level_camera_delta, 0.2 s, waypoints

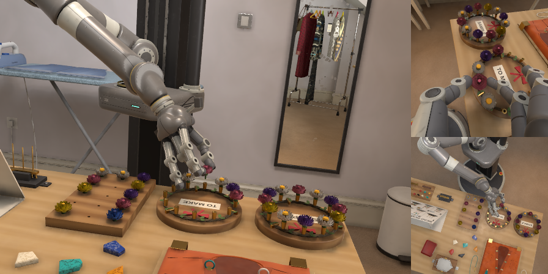R 27 362 999, 63 71 -31, -43 -2 -90, 29, tips 0 -27 176, 30 94 176, 0 25 178, -30 98 176. Camera 453, 2 28 96, 100 -8 0

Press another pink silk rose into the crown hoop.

R500504501500500500485t500511497i500500500m500483494r500500500
